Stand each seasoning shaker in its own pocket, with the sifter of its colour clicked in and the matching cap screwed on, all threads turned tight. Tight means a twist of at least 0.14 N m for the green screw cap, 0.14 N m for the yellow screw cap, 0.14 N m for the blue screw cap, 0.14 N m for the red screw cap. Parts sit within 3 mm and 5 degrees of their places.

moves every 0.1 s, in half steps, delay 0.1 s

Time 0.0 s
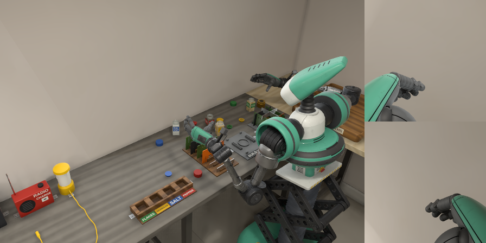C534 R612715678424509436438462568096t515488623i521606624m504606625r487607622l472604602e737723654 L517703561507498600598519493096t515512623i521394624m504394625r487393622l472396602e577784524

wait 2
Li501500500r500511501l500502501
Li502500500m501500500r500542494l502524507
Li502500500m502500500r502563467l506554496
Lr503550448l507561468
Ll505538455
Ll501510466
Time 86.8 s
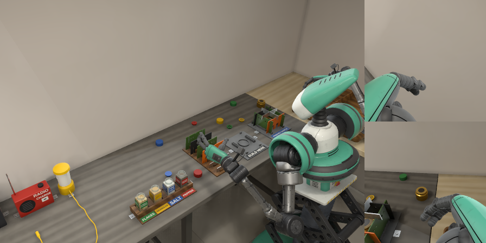C534 R686727675445577468450501587060t516509625i524584625m506584625r490541566l478539559e758751621 L531714543506498600598518495096t515512623i523394624m506394625r490460566l479461560e610781475

Le505492491
Le519468465
Le530444443
L501498503e533430436
L501498503499500502500e528428442
Le526428450
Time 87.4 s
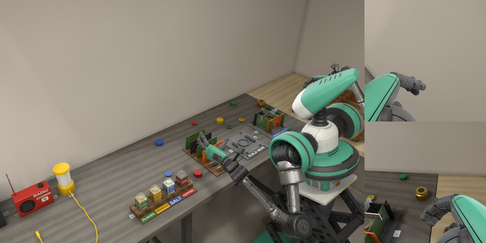C534 R686727676445577468450501587060t516509625i524584625m506584625r490541566l478539559e758751621 L531714543506499600598518494096t515512623i523394624m506394625r490460566l479461560e614771466

L502498504e523432458
Le519434465
Le515438472
Le515442476
Le509446482
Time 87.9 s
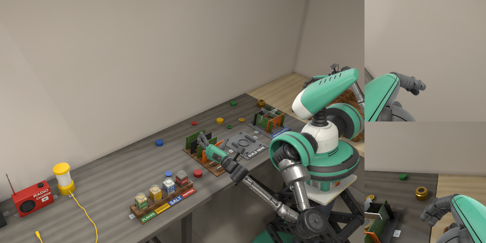C534 R686727675445577468450501587060t516509625i524584625m506584625r490541566l478539559e758751621 L531714543506499600598518494096t515512623i523394624m506394625r490460566l479461560e621751454

L501498503
hold
hold
hold
hold
Le497514505
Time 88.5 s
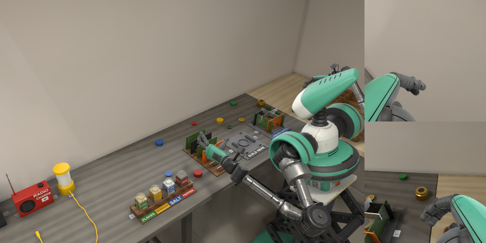C534 R686727675445577468450501587060t516509625i524584625m506584625r490541566l478539559e758751621 L531714543506499600598518495096t515512623i523394624m506394625r490460566l479461560e621747453

Le495536511
L501500503e491550518
Le485554524
Le487554525
L501500503e484556530
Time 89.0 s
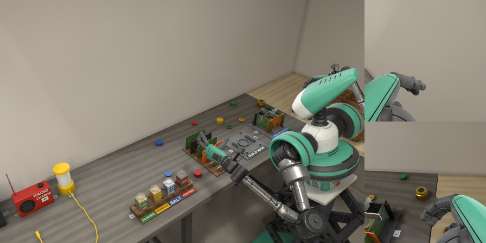C534 R686727676445577468450501587060t516509625i524584625m506584625r490541566l478539559e758751621 L531714543506499600598518494096t515512623i523394624m506394625r490460566l479461560e619756456

Le482558533
Le478562540
Le476562546
L501500503e472562553
Le469560558
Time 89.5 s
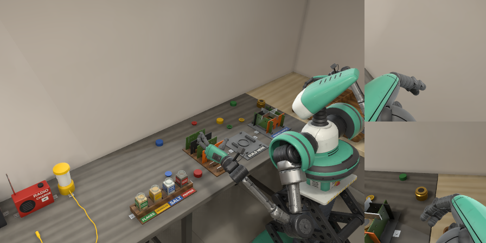C534 R687727676445577468450501587060t516509625i524584625m506584625r490541566l478539559e758751621 L531714543506499600598519494096t515512623i523394624m506394625r490460566l479461560e615771466

Le466558563
Le464554570
L501500503e462550573
Le459544578
L501500503499500497500e457538581
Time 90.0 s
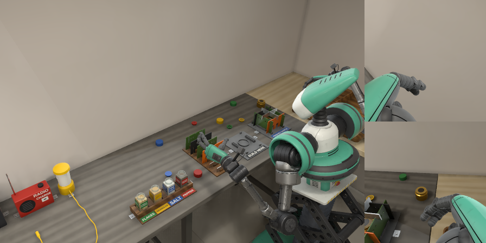C534 R687727676445577468450501587060t516509625i524584625m506584625r490541566l478539559e758751621 L531714543506499600598519495096t515512623i523394624m506394625r490460566l479461560e606786483

L501500503e456532583
Li500502501e455524585
L500500512496502502500t500494501i500509501m500506500e459512562
L497498528490504501500t500489501i500514501m500512500e467498519
L490502555480508502500t500488501i501512500m500512500
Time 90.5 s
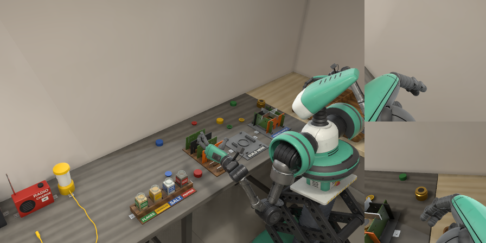C534 R687727676445577468450501587060t516509625i524584625m506584625r490541566l478539559e758751621 L531714545507501600598518493089t515506624i523404626m506400625r490460566l479461560e594793503

L487506581472512504500t500487500i501510500m500512500
L483518604465516504500t500488500i500510500m500512500
L479528618460516504500t500489500i500504500m500511500
L477536625458516507500t500494500i500504500m500505500
L478540627457516509500t500494500i500503500m500502500
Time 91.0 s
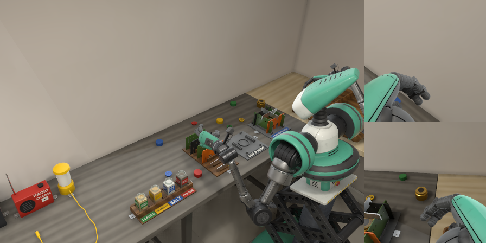C534 R687727676445577468450501587060t516509625i524584625m506584625r490541566l478539559e758751621 L528720568518528594596517477058t515490624i524416626m506417625r490460566l479461560e582786496

L480542628456518510500t501480497i499512499m500509498r500500497l500500498
L480542628458518511500t500497500i500502500m500503500r500500499l501500500
L482542625461516514500t500505500i500498500m500499500r500500501
L483542619464514513500l500500501e414406522
L483542612466514514500r500500501e424414543
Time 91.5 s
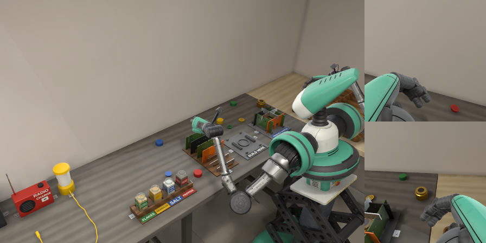C534 R687727676445577468450501587060t516509625i524584625m506584625r490541566l478539559e758751621 L523733602527565571588514454051t515486624i524420625m506419625r490460566l479461560e554761494

L482542606466514514500e439438573
L482542606467514515500e456468602
L485546615466514517500e470488629
L487550624465516518500
L488552629463518522500
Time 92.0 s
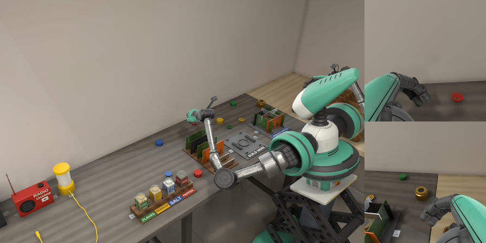C534 R686727676445577468450501587060t516509625i524584625m506584625r490541566l478539559e758751621 L519745626525584547580509441054t515487624i524419625m506419625r490460566l479461560e544752514

L488556629462520524500
L490560627464518525500
L491562626465518526500
L492562615468518525500
L495560600472516523500
